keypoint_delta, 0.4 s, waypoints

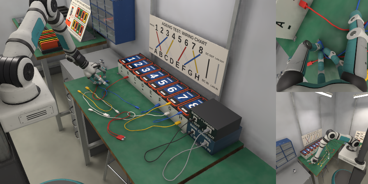R -232 844 1366, 63 77 10, -76 64 -12, 9, tips 0 -13 144, 99 -32 140, 8 8 144, -11 8 144, -99 -32 140. Base. Camera 861, -1 57 82, 100 1 0

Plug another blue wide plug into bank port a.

R499504499496502500504496501t500502499i493502503m498500500r505500499l506502503 B500500500
